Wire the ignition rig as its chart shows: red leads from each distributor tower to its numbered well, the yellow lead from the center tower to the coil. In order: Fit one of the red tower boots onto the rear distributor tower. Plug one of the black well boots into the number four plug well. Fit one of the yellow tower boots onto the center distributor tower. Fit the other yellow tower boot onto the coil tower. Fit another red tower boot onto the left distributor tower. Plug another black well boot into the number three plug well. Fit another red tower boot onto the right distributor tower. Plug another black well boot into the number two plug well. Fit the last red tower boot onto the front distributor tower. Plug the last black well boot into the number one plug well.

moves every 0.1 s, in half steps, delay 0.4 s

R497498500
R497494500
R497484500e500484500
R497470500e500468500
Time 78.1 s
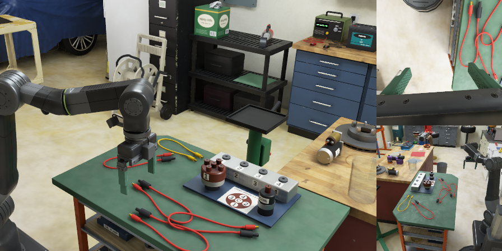C526 R472657486500600500551500586110e383603511

R498456501e500458500
R498446501e500458500
R497446500e500458500
R497454500e500458500
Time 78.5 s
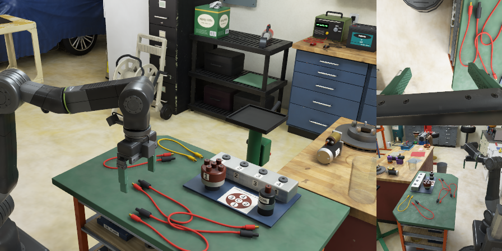C526 R472654486500600500551500586110e383602511

R497458500e500458500
R497458500e500458500
R497458500e500458500
R497456500e500458500
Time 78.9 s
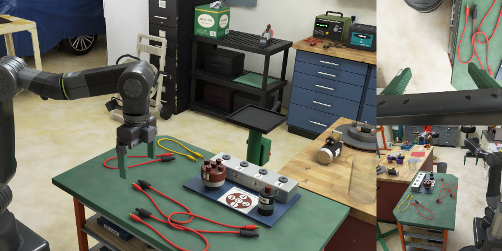C526 R472643486500600500551500586110e383593511

R497458500e500458500
R497460500e498458501
R497466500e498458501
R497480500e498468501
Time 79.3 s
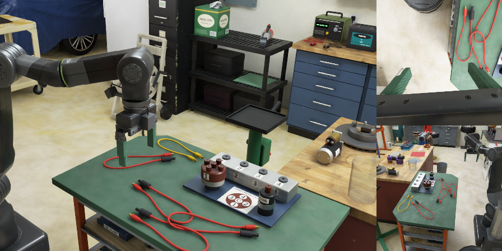C526 R472635486500600500551500586110e383584511

hold
R497498500
hold
hold
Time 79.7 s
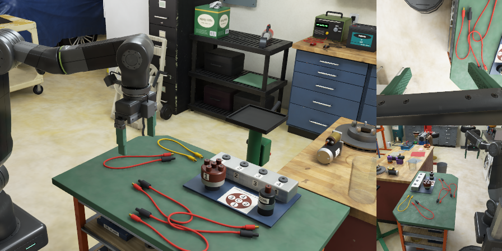C526 R472627486500600500551500586110e383574511

hold
B501500502
B502499506
B504497513
B507495520
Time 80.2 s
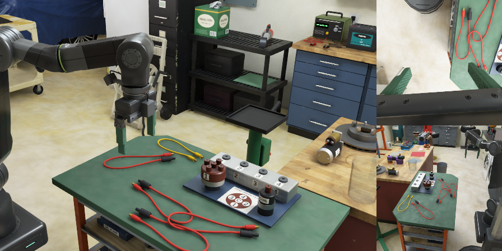C526 R472627486500600500551500586110e383574511

B509494527
B511493534
B514492540
B516490546
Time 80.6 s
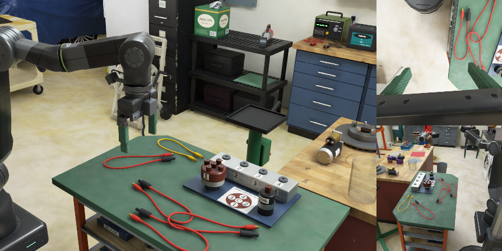C526 R473627488500600500548500588110e383574510

B518489552
B519488558
B521488563
B523487567
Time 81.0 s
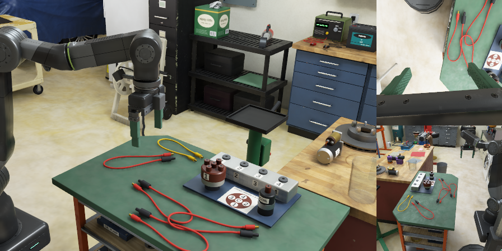C526 R478627497500600500539500592110e386574510

B525486571
B526485575
B527485579
B528484581
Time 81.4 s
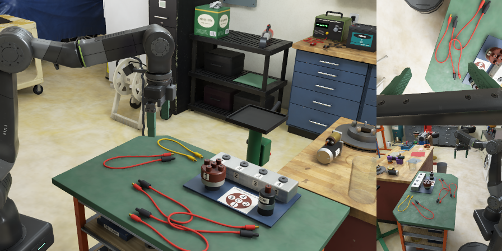C526 R485627513500600500522500598110e392574509

B529484583
B529483585
B530483586
B530483586
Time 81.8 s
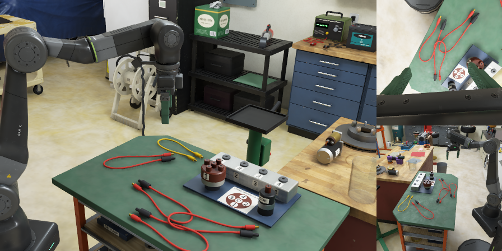C526 R489627535500600500499500600110e399574510

B530484585
B529484585
B528484583
B528484581
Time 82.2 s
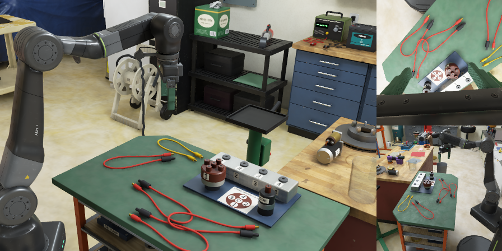C526 R487627559500600500474500597110e406574513

B527485579
B526485576
B525486572
B524486568
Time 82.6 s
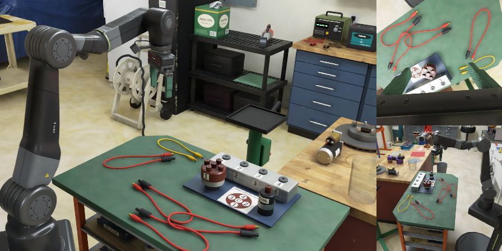C526 R480627582500600500451500587110e413574518

B522487564
B520488559
B518490553
B516491547
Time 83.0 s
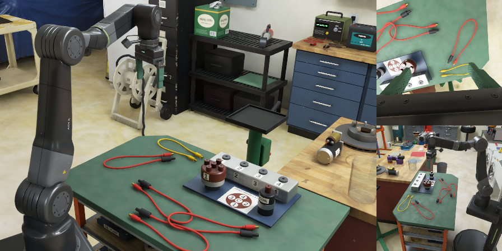C526 R468627601500600500433500574110e418574523

B514492541
B511492535
B509494528
B507495521
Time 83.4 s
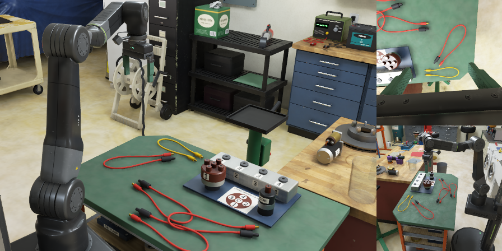C526 R457627613500600500421500562110e420574528

B505497514
B503498507
hold
hold
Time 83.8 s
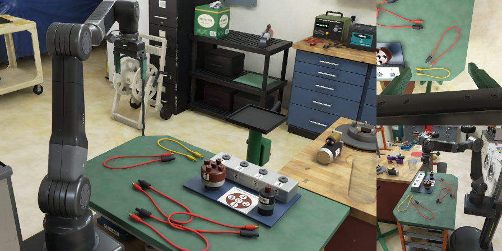C526 R450627619500600500416500554110e421574531

hold
hold
R502500499
R507512503
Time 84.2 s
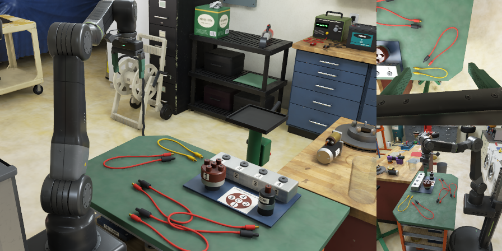C526 R448627620500600500415500552110e422574532

R514526509499498498483
R519544513496490495500
R522556514493480493468
R521560512489470491500
R517558507486462488461
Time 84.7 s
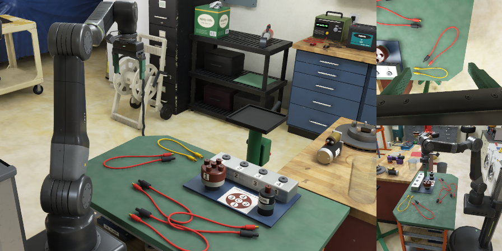C526 R450630622501600499414501552110e422574534

R514556505484458484500
R512554503482456486487
R515556504482456486500
R517556503481456484489
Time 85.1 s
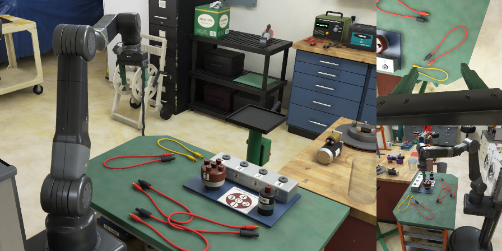C526 R454642625508599492406510532064e423577541

R515554504483456483500
R516556506483454483492
R518558504484454484500
R517560507484456484497
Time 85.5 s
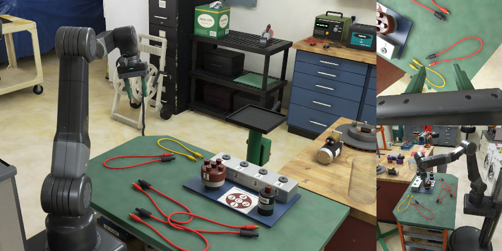C526 R457653626521597485402521503042e422579546

R519558509484456484500
R517560510484454484500
R514560509482454486500
R511560509482456486500
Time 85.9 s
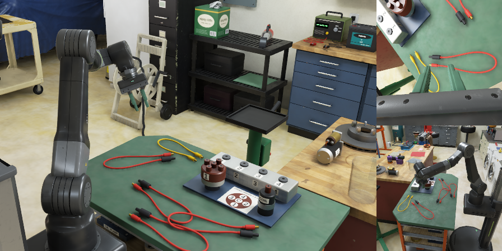C526 R460666628538591482411530467029e420583552

R513558511482456486500
R514556509482454486500
R515554511481454487500
R517550513481456487500
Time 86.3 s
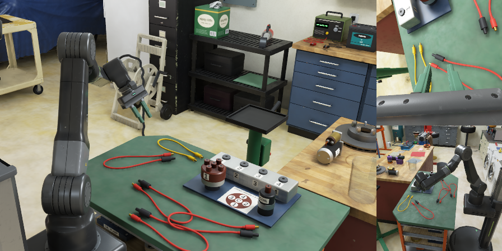C526 R464679631553584485431532436029e419586558

R518548514481456487500
R518548514482456486500
R516548516481456487500
R513548515481456487500
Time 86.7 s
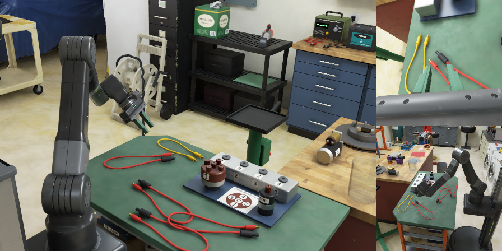C526 R467691634565576493460527413029e418591565

R512550513480456490500
R511550512483460493500
R515548511486468495500
R521548509489476495500
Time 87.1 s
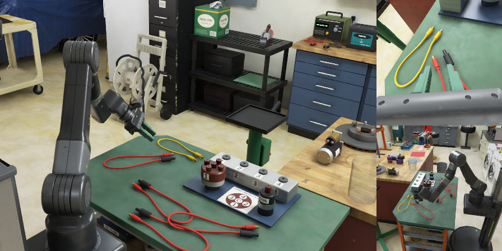C526 R470702638572569505492515401029e419596571

R525538507493486497500
R522526504
R514510499
hold
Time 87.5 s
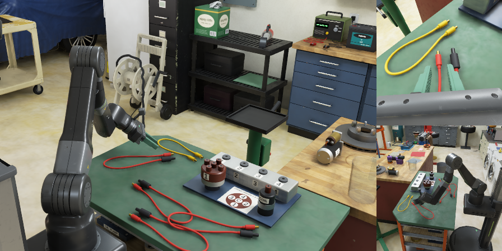C526 R473713641573566516519502402029e422601576

hold
hold
hold
hold
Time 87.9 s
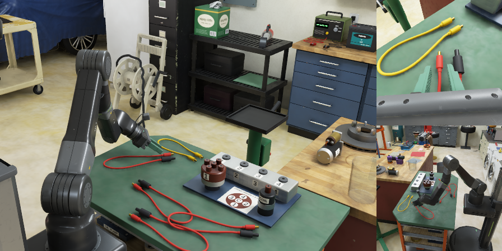C526 R477718642573566517524500403029e426605580

R500496497
hold
R501496494
hold
R500498497
hold
R504502499500500497500
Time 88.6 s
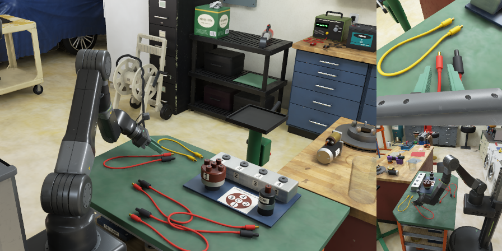C526 R477718642573566517523500403029e426605579

R511508502503502493500
R516514506505506486500
R517518507504508482500
R520520508503506483500
R525518504
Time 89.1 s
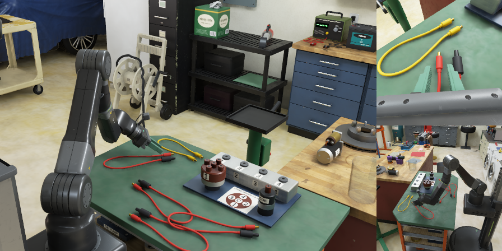C526 R478718642574565517523500403029e426606581

R528516502
R523512501
R513508501
R506502498
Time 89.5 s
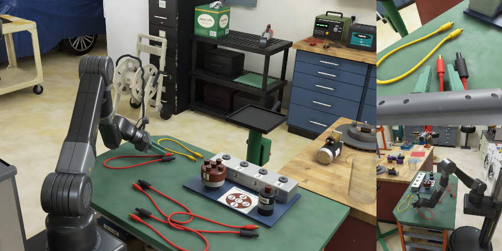C526 R481722644581557515519500402029e427612585

R503500498500500500470
hold
hold
hold
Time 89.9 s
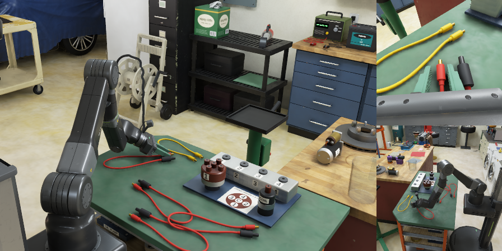C526 R485725644581556515519500402029e430615587

hold
hold
hold
hold
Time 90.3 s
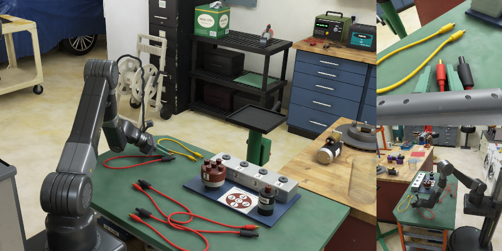C526 R485725645581556516519500402013e430615587

R502486496
R504470495501502502500
R506450488504506505500
R510440480504510509500
R517438468506514515500
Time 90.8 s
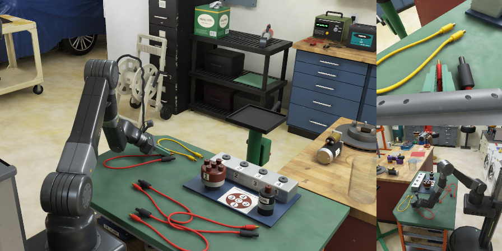C526 R486725644581556515519500402009e430615587

R521442458509520523500
R523448454511522526500
R522452452513522528500
R521456453513522528500
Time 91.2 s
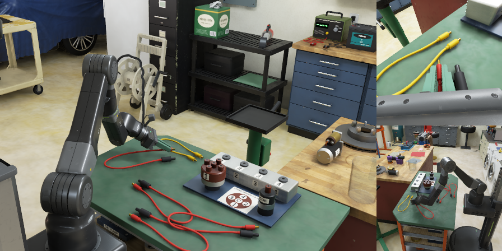C526 R488714642579560513514503401009e431605579

R519456454514522527500
R519456454516522526500
R519454452516522526500
R521452450514522527500
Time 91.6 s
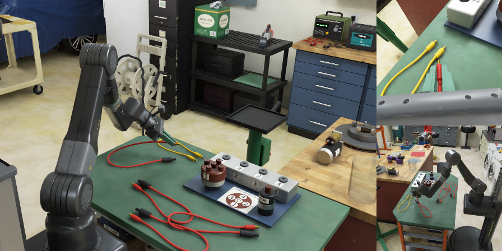C526 R492705634570571508499512401009e432596570

R523452449514524527500
R523452449514524527500
R524454448514522527500
R525456450514520527500
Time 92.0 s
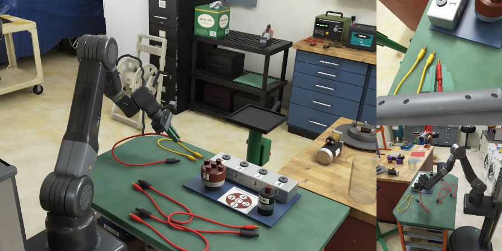C526 R496696624556583506480521404009e435587558

R527458451514520527500
R528462453515522528500
R529466455517522527500
R530470459517520527500
